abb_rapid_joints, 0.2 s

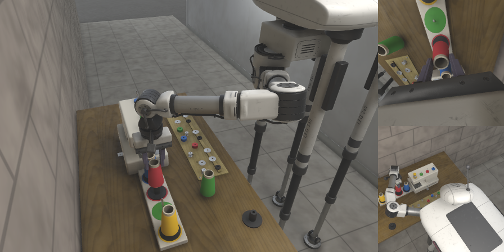R joints -67 105 94 102 76 83 -122, 727 142 157, 1 0 -100, 100 -1 1, 40. Torso joints 581. Base. Camera 846 795 775, -28 -76 -58, -94 34 0
MoveAbsJ [-67.5,105.3,93.8,101.7,76.1,83.0,-122.4], vmax, fine, tool0;
g_MoveTo 39.7;
Set_torso [581.2];
Set_base [0.0,0.0,0.0];

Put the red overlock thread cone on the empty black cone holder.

MoveAbsJ [-67.5,105.1,94.1,101.9,76.3,82.8,-122.5], vmax, fine, tool0;
g_MoveTo 38.4;
Set_base [-0.1,0.0,0.0];
